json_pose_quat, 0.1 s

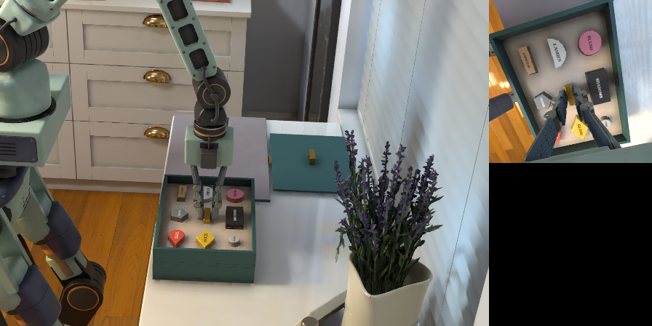R 422 -70 82, 0 1 -100, 100 2 0, 16. Base. Camera 466 -1461 1015, 2 86 -51, 100 1 5
{"arm": {"position": [0.422, -0.070, 0.082], "rotation": [0.001, -0.701, -0.713, -0.004], "gripper": 0.016}, "base": [0.000, 0.000, 0.000]}

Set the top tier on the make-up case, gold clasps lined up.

{"arm": {"gripper": 0.030}}
